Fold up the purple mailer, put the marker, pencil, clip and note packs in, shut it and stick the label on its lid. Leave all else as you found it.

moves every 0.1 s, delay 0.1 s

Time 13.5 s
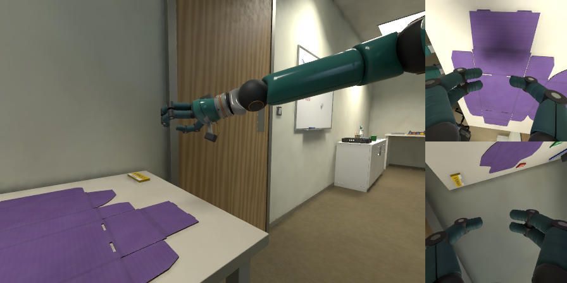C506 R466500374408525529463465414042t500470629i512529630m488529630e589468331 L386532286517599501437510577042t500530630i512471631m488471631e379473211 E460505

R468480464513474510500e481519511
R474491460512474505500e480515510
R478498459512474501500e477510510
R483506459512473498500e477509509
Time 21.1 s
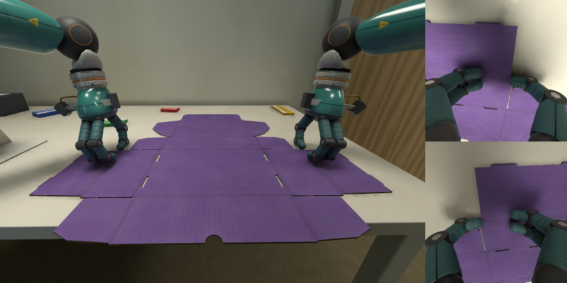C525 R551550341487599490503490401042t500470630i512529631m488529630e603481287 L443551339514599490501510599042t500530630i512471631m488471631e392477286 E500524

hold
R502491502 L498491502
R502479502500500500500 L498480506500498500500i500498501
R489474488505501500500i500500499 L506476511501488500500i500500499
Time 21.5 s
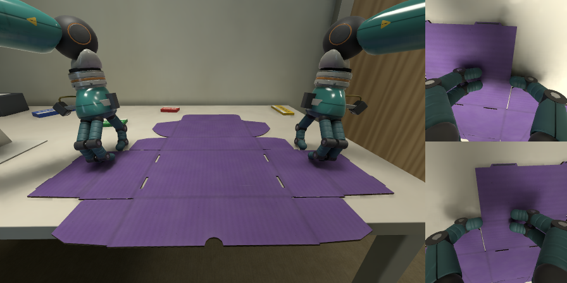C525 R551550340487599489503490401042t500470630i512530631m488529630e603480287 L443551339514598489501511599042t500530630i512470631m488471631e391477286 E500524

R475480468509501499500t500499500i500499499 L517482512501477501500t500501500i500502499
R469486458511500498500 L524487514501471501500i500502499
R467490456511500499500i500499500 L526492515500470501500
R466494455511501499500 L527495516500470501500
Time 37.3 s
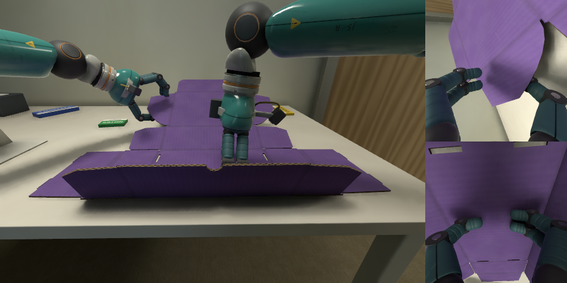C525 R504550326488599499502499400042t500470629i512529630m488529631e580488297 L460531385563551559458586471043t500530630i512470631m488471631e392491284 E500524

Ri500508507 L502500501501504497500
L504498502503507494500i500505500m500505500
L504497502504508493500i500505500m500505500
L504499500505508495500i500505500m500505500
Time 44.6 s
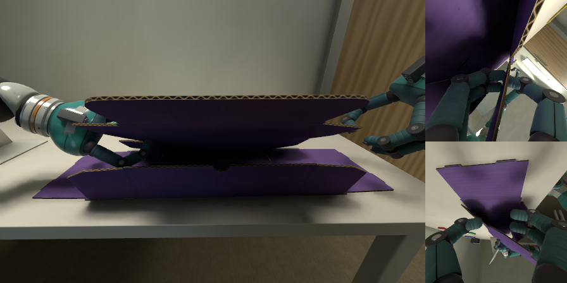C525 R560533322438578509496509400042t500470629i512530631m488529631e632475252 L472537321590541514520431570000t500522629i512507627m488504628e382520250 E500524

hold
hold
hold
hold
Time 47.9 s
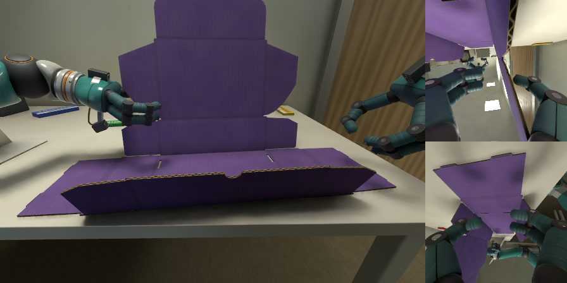C525 R560533322438578509496509400042t500470629i512530631m488529631e632475252 L472523342596526512491488599049t500537635i512471630m488471631e389515266 E500524

L500499508490497499500
L500500508490497499500
L500500509491497499500
L501500509491497498500t500499499
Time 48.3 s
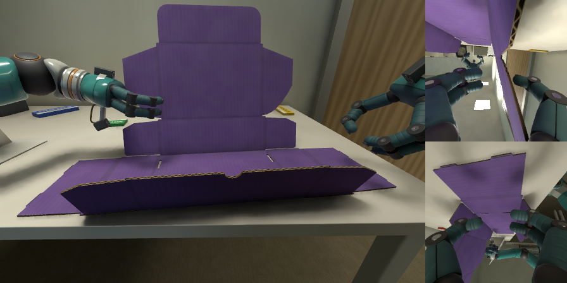C525 R560533322438578509496509400042t500470629i512530631m488529631e632475252 L472523346596526512486505599048t500536634i512471630m488471631e391513269 E500524

L501501509490497498500
L501501509490497499500t500499498
L500501511487496499500t500498496
L501502513485495498500t500496496
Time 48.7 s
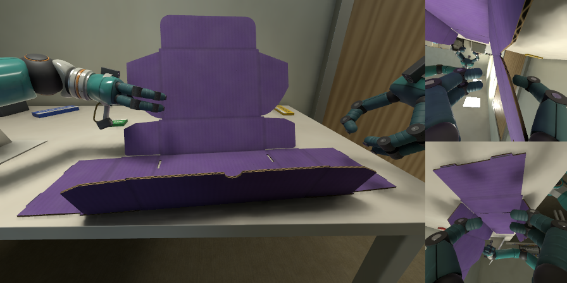C525 R560533322438578509496509400042t500470629i512530631m488529631e632475252 L473523350596526512482519597047t500535633i512471630m488471631e393512272 E500524

L502503512486494498500t500496498
L502502508489494498500
L500501504494496499500t500498500
hold
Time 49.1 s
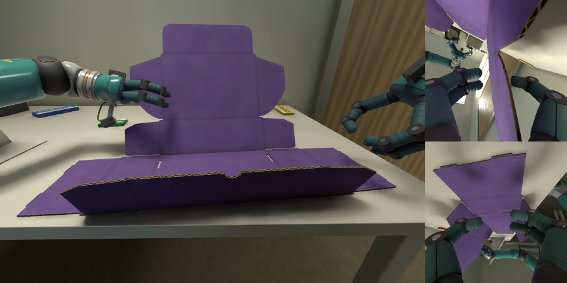C525 R560533322438578509496508400042t500470629i512530631m488529631e632475252 L473524354595526515476537590043t500532630i512471630m488471631e395510275 E500524

hold
L500500500
R497501501500499499500 L498500500
R482506503499497493500 L487503497500497502500
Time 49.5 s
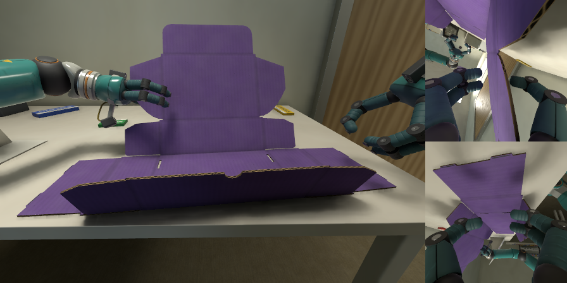C525 R560533322438578509496509400042t500470629i512530631m488529631e632475252 L473524355595526516474541588042t500530630i512471630m488471631e395510275 E500524

R466512506497496487500 L475506494499495505500
R458514508497495485500 L469507493499494506500
R457514508497494484500 L469507492499494506500
R458514507497494484500 L470510491499497509500
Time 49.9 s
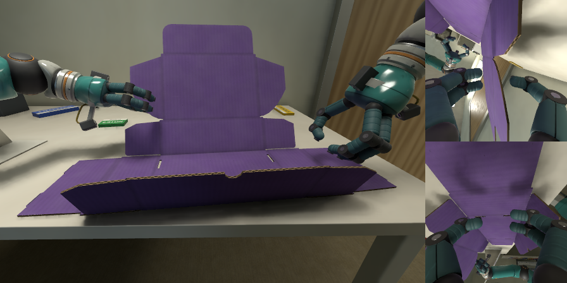C525 R546538324453588502504505400042t500470629i512530631m488529631e625480265 L462527353592533523465539585042t500530630i512471630m488471631e388509269 E500524

R458513506497495485500 L470512490500500512500
R459510503499497488500 L469514490501501514500
R461506498501499490500 L472515490501502514500
R462505496501500491500 L485514492502505513500
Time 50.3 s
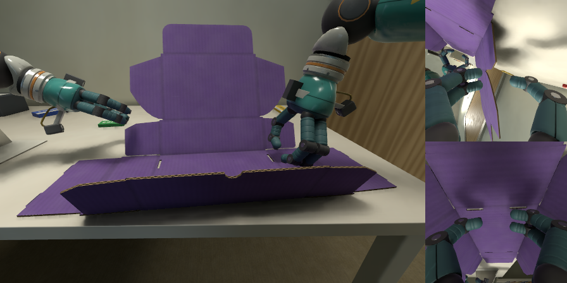C525 R528544326473596497511500401042t500470629i512530631m488529631e607485283 L449533348584549524458532585042t500530630i512471630m488471631e379503264 E500524

R462505496501501492500e463500523 L499514496504509512500
R462505496501501492500 L505514498505511512500
R464505496501500493500 L506513498505511512500
R477509497500500496500 L506513498505511512500
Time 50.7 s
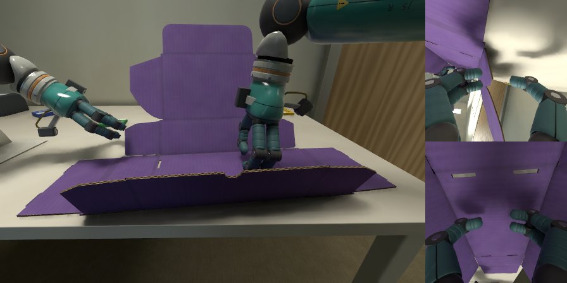C525 R512546324485599498511500401042t500470629i512530631m488529631e591485293 L447539346576562516465519592042t500530630i512471630m488471631e378500265 E500524

R493513499500500498500 L506514498504511512500
R501516500 L507513498504511512500
R501515500 L507513497505511512500
R500511501 L506514497505511512500
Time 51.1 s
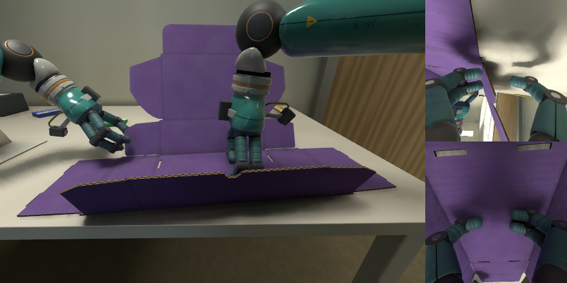C525 R508550323488599498511500401042t500470629i512530629m488529631e584488295 L450545345566574509479507597042t500530630i512471630m488471631e382498271 E500524

R501510501 L507514497504510511500
Rt500500501i500500504 L513508495503506507500
L517503489
Rt500500502i500499505 L513498481i500497503
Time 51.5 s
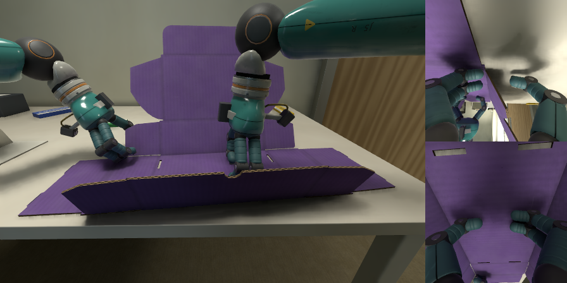C525 R508551324489599498511500401042t500470628i512530628m488529630e584488295 L454549343557582506490499600041t500530630i512474628m488471631e385497274 E500524

L504493475i500496504
Ri500499506m500499501 L503488474i500496503
Rt500499502 L508485476i500499501
R501510500 L514486480i500500499
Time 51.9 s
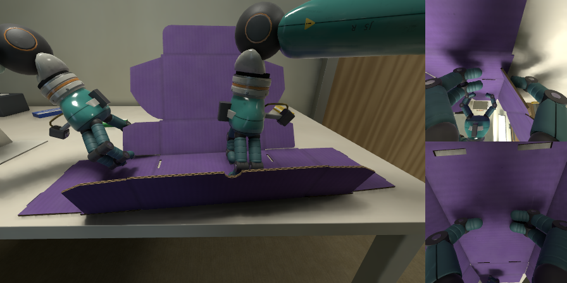C525 R508551324489599498511500401042t500470629i512529628m488529630e584488296 L457546332557582506490499599043t500531630i512470632m488471631e380496270 E500524

Ri500500506m500500501 L519487484i500501499
L524489488t500499499
Ri500500507 L526493493
L526497498
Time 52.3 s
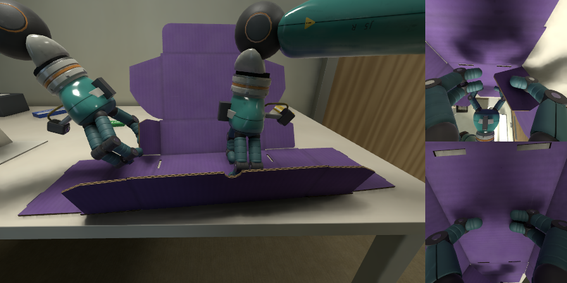C525 R508550324489599498511499401042t500470629i512529629m488529631e583488296 L464541325557582506490500599043t500531630i512471631m488471631e378494269 E500524

Ri500501507 L524499502
L521501505t500499500
Rm500500499 L517503507
Rt500500501i500502506 L510503505
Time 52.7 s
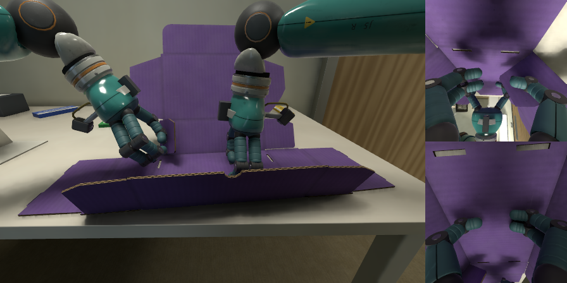C525 R508550324489599498511499401042t500469630i512528630m488529631e583488296 L476540325557582506490500599042t500530629i512471631m488471631e384496275 E500524

L503501503
Ri500503507
hold
hold
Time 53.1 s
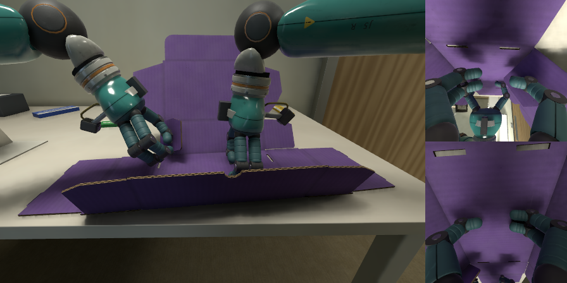C525 R508550324489599498511499401042t500469630i512528630m488529630e583488296 L477540326557582506490500599042t500530629i512471631m488471631e386497276 E500524

hold
Rt500500501i500504507 L500501502t500501501
L500502503
hold
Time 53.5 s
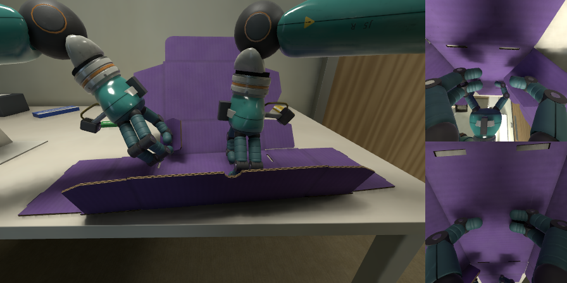C525 R508550324489599498511499401042t500470630i512529630m488529630e583488296 L477540326557582506490500599042t500530629i512471631m488471631e386497276 E500524

hold
Ri500505507
Rt500501500
Rt500501500 L493500499
Rt500500499 L481498496t500500499
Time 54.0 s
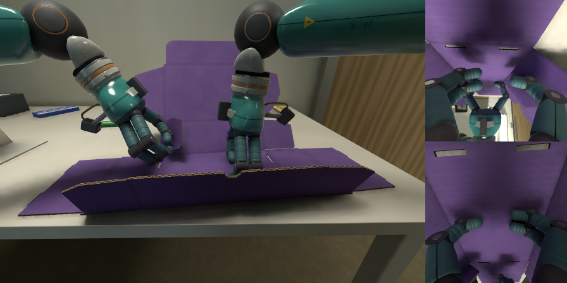C525 R508550324489599498511499401042t500470630i512529630m488529630e583488296 L477541327557582506490500599042t500530630i512471631m488471631e386497276 E500524

L473500492
Ri500505507 L473505490
Ri500506507 L475508490
L475510489
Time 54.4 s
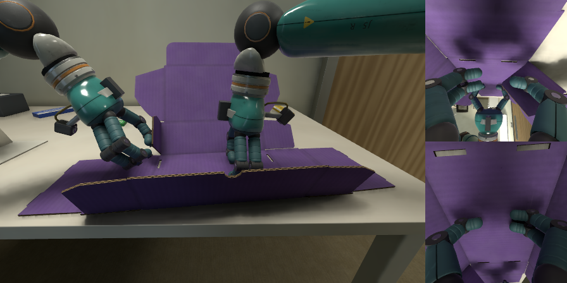C525 R508550324489599498511499401042t500470629i512529630m488529630e583488296 L467541323557582506490500599042t500530629i512471631m488471631e379495270 E500524

L472507488
L466502488
L462498488
L462498488
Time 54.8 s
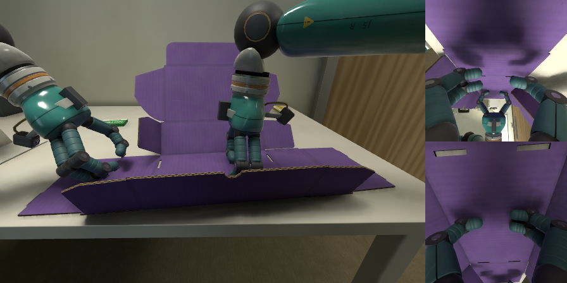C525 R508550324489599498511499401042t500470629i512529630m488529630e583488296 L454543317557582506490499599042t500530629i512471631m488471631e371491260 E500524

Ri500507508 L473503479
L492512464
L505518454
L509520450
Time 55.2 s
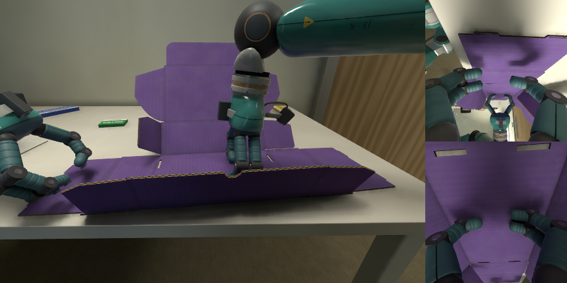C525 R508550324489599498511499401042t500470629i512529630m488529630e583488296 L444545307557582506490500599042t500530629i512471631m488471631e363483247 E500524

L513514464
L521505489
Ri500508508 L526499508
L528497513
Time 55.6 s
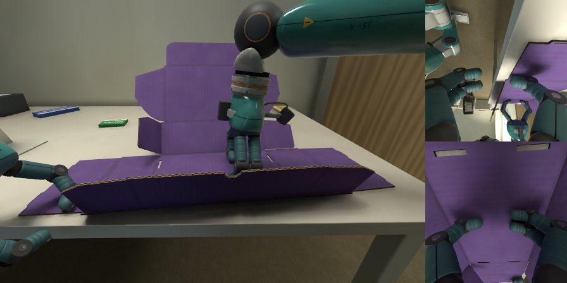C525 R508550324489599498511499401042t500470629i512529630m488529630e583488296 L450550292557582506490499599042t500530629i512471631m488471631e361483242 E500524

L518496517500498500500
Ri500508508 L503495524500496500500
L496493528499493500500
L497491529500490500500
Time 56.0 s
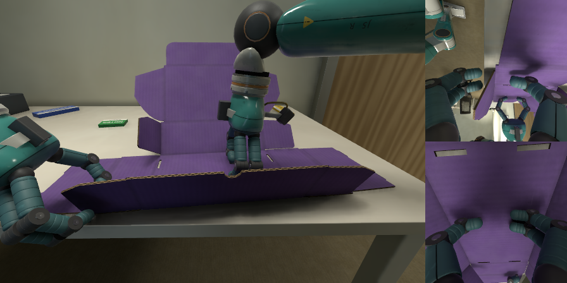C525 R508550324489599498511499401042t500470629i512529630m488529630e583488296 L457548299557582508487500599042t500530629i512471631m488471631e366490250 E500524

L503490527500488500500
L509491525500487500500
Ri500509508 L515493521500486500500
L519495515500486499500
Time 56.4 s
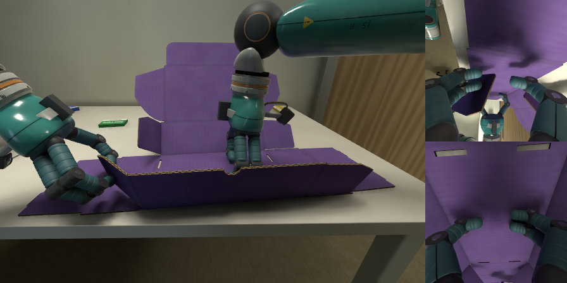C525 R508550324489599498511499401042t500470629i512529630m488529630e583488296 L458544311554582517470500595043t500530629i512471631m488469631e368492255 E500524

L521497509500487499500m500502500
L522499505500489500500m500502500
L521500502500493500500
L518501500
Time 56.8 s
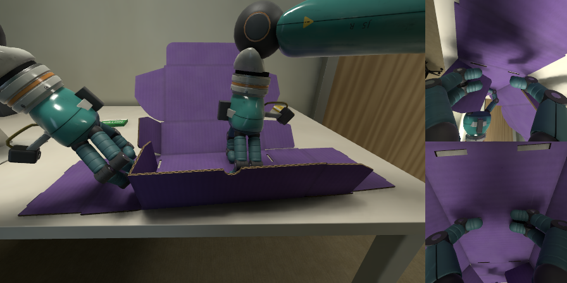C525 R508550324489599498511499401042t500470629i512529630m488529630e583488296 L466543315551582526454500589042t500530629i512471631m488471631e374497261 E500524

L513502499500499500500
hold
hold
hold
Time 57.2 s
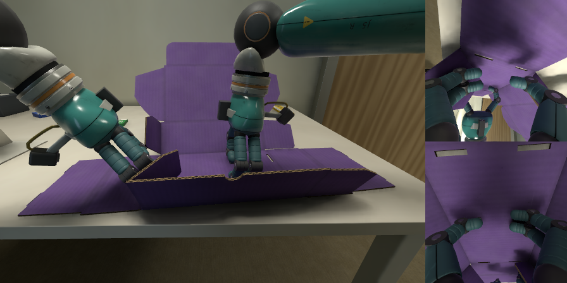C525 R508550324489599498511499401042t500470629i512530630m488529630e583488296 L472543315550582529450500587042t500530629i512471631m488472631e377501264 E500524

hold
Lm500499500
L500502500
hold
Lm500498500
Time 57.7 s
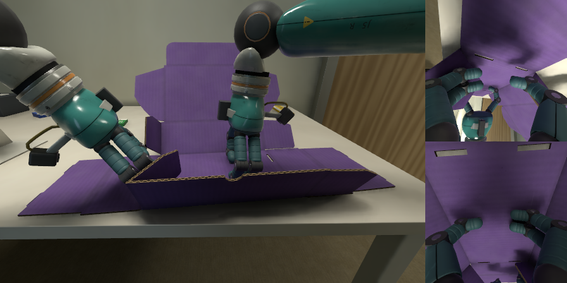C525 R508550324489599498511499401042t500470629i512530630m488529630e583488296 L472543315550582529450500587042t500530629i512471631m488472631e377501264 E500524

hold
hold
Ri500509509
hold
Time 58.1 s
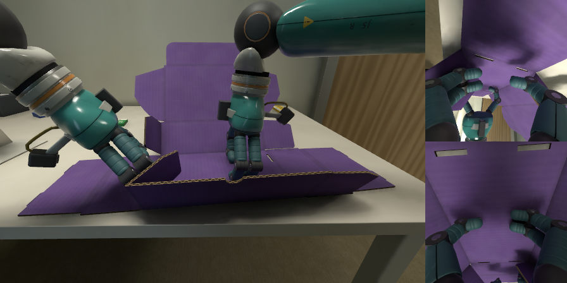C525 R508550324489599498511499401042t500470629i512530630m488529630e583488296 L472543315550582529450500587042t500530629i512471631m488471631e377501264 E500524

L494500502500502500500
L483499504500506500500
Ri500510508 L479500504500509500500
L485501504500513500500
